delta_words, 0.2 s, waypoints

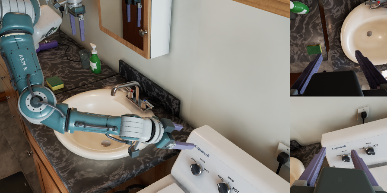R 121 610 720, 67 55 50, 41 29 -86, 60. L -305 563 1385, 0 100 0, 58 0 -81, 80. Camera 1799, 0 55 84, 100 -1 0

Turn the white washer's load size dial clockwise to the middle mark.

R right 9 near 3 tipaway 1 cw 1 tipright 2
